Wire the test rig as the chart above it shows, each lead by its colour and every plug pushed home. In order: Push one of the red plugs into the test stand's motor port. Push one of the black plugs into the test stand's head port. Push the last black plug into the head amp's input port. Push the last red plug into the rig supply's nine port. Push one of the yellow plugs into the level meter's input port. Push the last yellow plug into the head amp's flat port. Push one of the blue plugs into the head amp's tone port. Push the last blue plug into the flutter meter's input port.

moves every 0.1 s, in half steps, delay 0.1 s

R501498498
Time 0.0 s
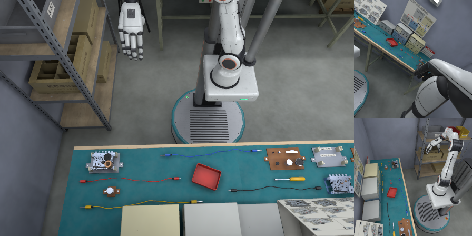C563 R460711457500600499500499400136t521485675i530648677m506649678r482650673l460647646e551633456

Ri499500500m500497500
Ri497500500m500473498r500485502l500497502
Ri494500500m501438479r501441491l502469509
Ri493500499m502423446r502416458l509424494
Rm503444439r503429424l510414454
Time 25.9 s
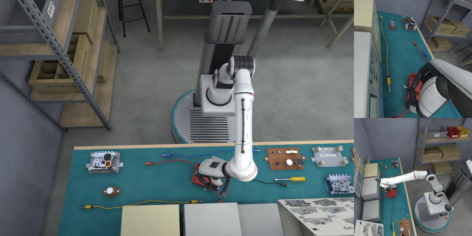C563 R544776297510595469422526556000t525553655i528579657m509563592r486560581l469559574e573689404

R460518499498466499500
R460518497496466501500
R460516497497466503500r500501498l500501499
R458518497497464503500
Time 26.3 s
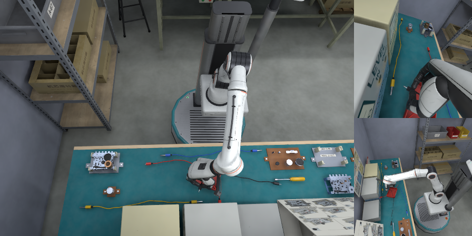C563 R536781297519594473410528533000t524553655i526579657m509563590r485561581l469559573e570687408

R458516497497464503500
R462516498495468504500
R466514497495472504500
R475510499495480504500
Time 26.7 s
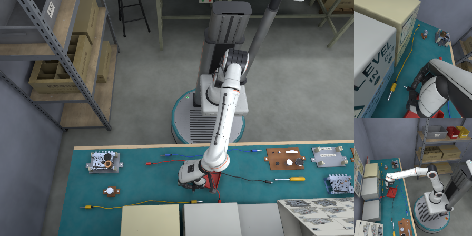C563 R527785296524594477404526506000t524553655i526579657m509563590r486561579l469560572e567686410

R484506500497488503500
R492502502497496503500
hold
R501498502t502514492i502487492m500501499
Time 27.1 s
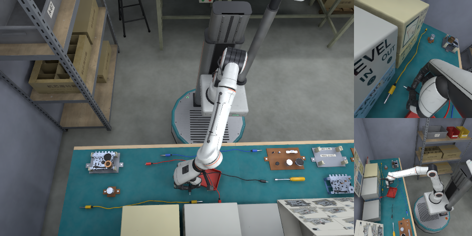C563 R524787295525594478403525495000t524553655i526579657m509563590r486561579l469560572e566686411

Rt502510495i502491495m500501498r500501498l500500499
Rt501508496i501493496r500500499
hold
R500498494
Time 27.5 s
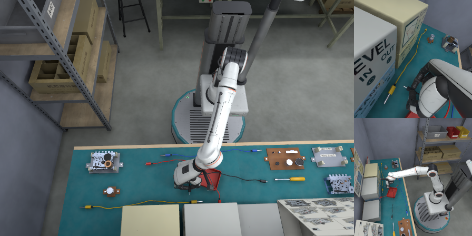C563 R524787295525594477403524496000t524553655i526579657m509564588r486562578l468560571e566686411

R501498483500498500500
R501500468
R502500454498498501500
R503500451t502509495i502492495m500500501r500500501l501500501
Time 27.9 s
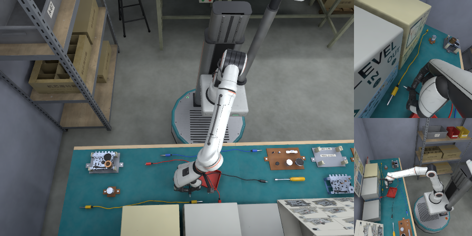C563 R524787291525594478403524495000t524553655i526579657m509564588r486561578l468560571e565688408

R502498462t502511494i502490494
R501498475t502513494i502488494
R502498485t502514493i503487493
R501498489i503487493
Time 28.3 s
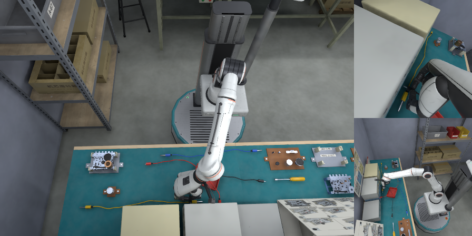C563 R524787283525594478403524494000t524553655i526579656m509564589r486561579l468560572e564692401

R500498494498500501500t501509495i501491495m500500499r499501499l501500499
Ri500491495
Rt501511494i501490494r500500499l501500500
R500498500t502513493i502488493m500500501
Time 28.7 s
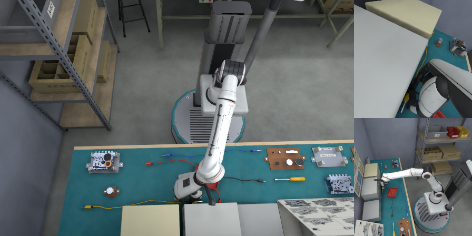C563 R524787281525594477403524494000t524552655i526579657m509564588r485562579l469560572e564692400

Rt503515492i503486492
Rt503516491i503485491
R499496498t503518490i503483490
R500496494
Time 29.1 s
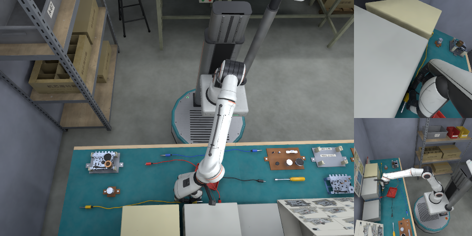C563 R524787281525594477403524494000t524553655i526579657m509564589r486561579l469560572e564692400

R501496487
R505490480i493482487
R504490472t502518491i492485489
R504492470
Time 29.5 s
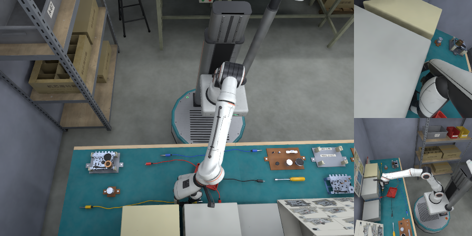C563 R524788279525594477403524496000t520553654i530579657m509564589r486561579l469560572e564694398

R502494479i501483489
R503494481
hold
hold
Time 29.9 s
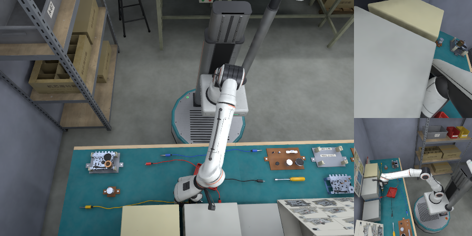C563 R524788277525594477403524497000t519553654i531579657m509564589r486561579l469560572e564695396

R502494485t505513494i498487492
R503494489t502504498i499496498
R502494493t500499500i501500500l500500501
R501494504t501498500i502501500l500500501
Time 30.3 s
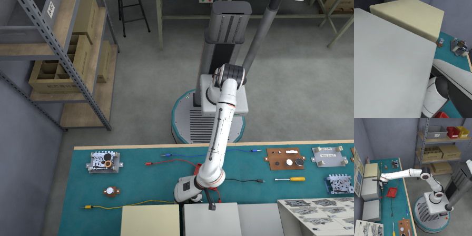C563 R524787277524594476403524496000t519553654i529579657m509564589r486561579l469560572e564695396

R502486516t500498500i501502500l501500500
R500476529t500498500i501503500l501500500
R498468546t501494500i499506499m500499504r500499502l500499502
R497466557t503493501i498508500m500499508r500495505l501496504
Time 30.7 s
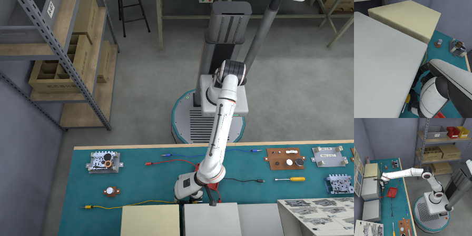C563 R524784281525594476403524494001t519550654i531582657m509564589r486561579l469560572e564692400

R498464561t504494501i496506500m499499508r500499507l501498505
R498468559i495503500m499500509r500499505l501498508
R498476544t502499500m500499507r500499509l501499506
R500484529m500499507l500500504
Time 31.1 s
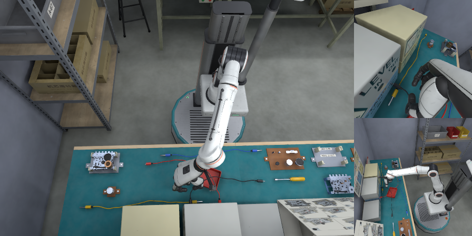C563 R524777294524594476403524494011t523544655i526589657m509563600r486559586l469556580e566685412

Rr500499506l501500502
R499498504l501500502
hold
R501498502l500499502
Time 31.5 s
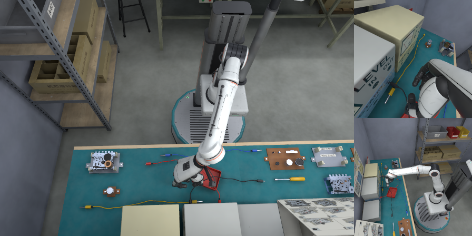C563 R524776296525594477403524494011t524544655i525590657m509562605r486557593l470556583e567684415

Ri499500500
Rl500500501
hold
R502498501
hold
R501498502
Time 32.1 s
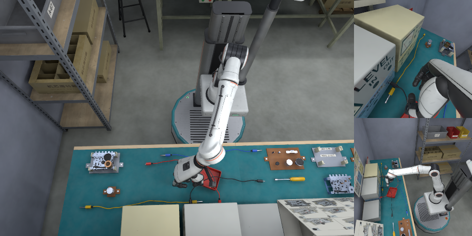C563 R524776296525594477403524494011t524544655i525590657m509562605r486557594l470556585e567684415

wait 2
R501510487
R501522473498502499500
R503536458498504499500
R503540453496504499500
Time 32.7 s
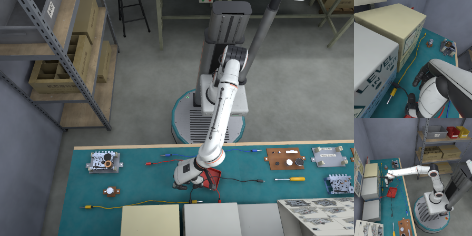C563 R524779293525594476403524494011t524544655i525590657m509562605r486557594l470556585e566685412

R502536464
R500526479
R502514491
R501508496
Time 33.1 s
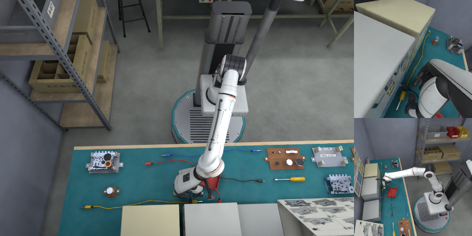C563 R524786285525593475403525496011t524544655i525590657m509562605r486557594l470556585e565690404

R500504500
hold
R501498502
Rt500503500i500497500
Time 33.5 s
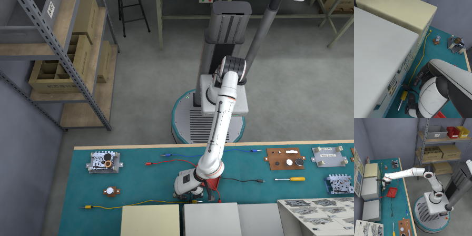C563 R524788284525593474403525496011t524544655i525590657m509562605r486557594l470556585e565690403

Rt500505500i501494500
hold
Rt500503500i501494499
Rt500502500i500494500
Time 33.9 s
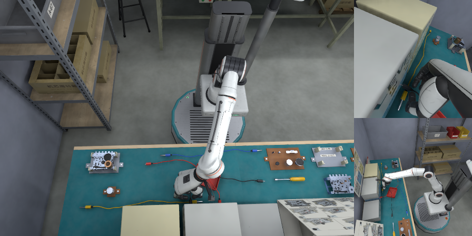C563 R525788284525593474403525496004t524548655i525585657m509562605r486557594l470556585e565690403

Rt500502500i500495500
Rt500503500i500495500
Rt500504500i501494500
Rt500504500i501494500
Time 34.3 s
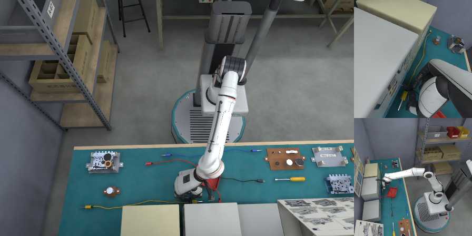C563 R524788284525593474403525496000t524551655i526579657m509562605r486557594l470556585e565690403

Rt500504500
Rt500502499i500497498
Rt501509495i501490494m500500497r500501497l501500497
Rt502515492i503484490m500500495r500500496l501501496
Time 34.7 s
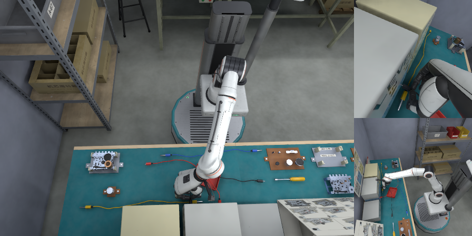C563 R524788284525593474403525496000t524553655i526576658m509562605r486557594l470556585e565690403

Rt503517492i504483490r500500496
Rt502512494i503488493m500500495r500500496l501501496
Rt501509496i501490495m500500496r500500496
R501498498t501506497i501493496m500500496r500500496l500501497
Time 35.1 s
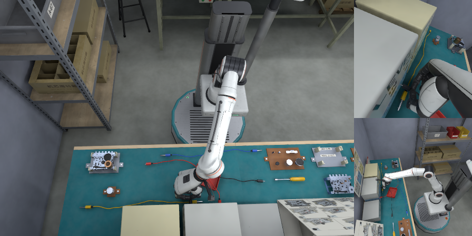C563 R524788284525593474403525496000t525555654i529574657m509562598r486557588l470557579e565690403

R502496493t500505498i499494497m500500496r499501496l500501497
R501498489t501503499i501495498m500500499r499502498l500500499
R502496485m500500502r499501501l500499501
R501496483m500500504r500500503l501499503
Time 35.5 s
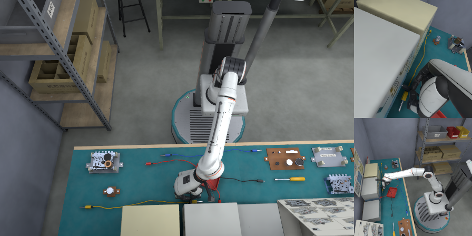C563 R524788283525593474403525496000t523554654i526575657m509562595r486558584l470558577e565691402

R503496481r500500503
R504498484m500500503r500500502
R504496484
hold
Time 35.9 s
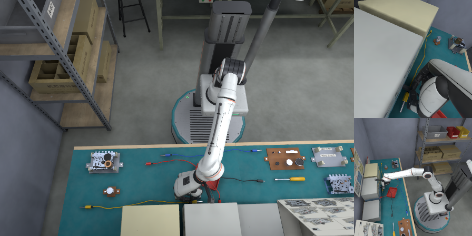C563 R524788282525593474403525496000t523554654i526575657m509561599r486558588l470557579e564692401

hold
R503496489t502502499i501497498r500500501l500500501
R504496493t501497500i500504499m499500503r500500503l500500502
R503496497t501491500i499512499l500500502
R502494501t500489501i498514500m500500503r500500503l500500502
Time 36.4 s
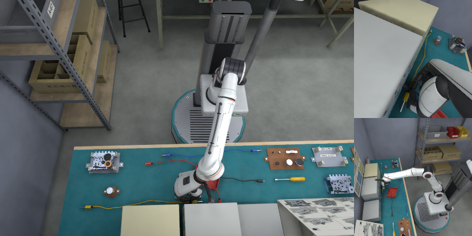C563 R525788282525593474403525496000t524553654i526577656m509561601r486558590l470557581e564691401

R500488516i498513500m500500503r500500503l500500502
R498480536i499505500m500500503
R497468549t500499500r500499502l501499502
R499466554i500499500
